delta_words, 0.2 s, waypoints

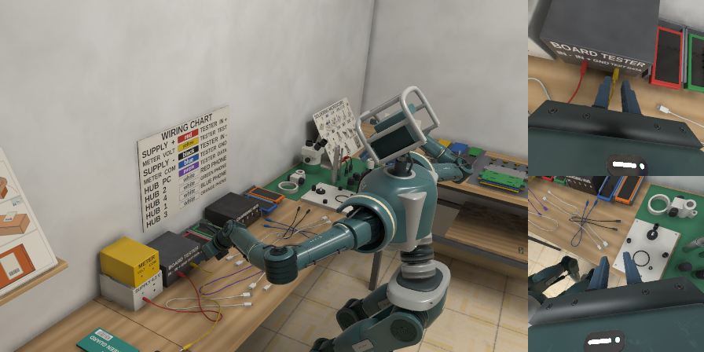R 449 828 1978, -67 74 -5, -7 1 100, 26. L -173 1012 1477, -56 75 36, 54 1 84, 20. Base. Camera 1087, 2 43 90, 100 -4 0

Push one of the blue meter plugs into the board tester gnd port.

R right 0 L right 7 up 7 near 5 tipaway 0 B500500500
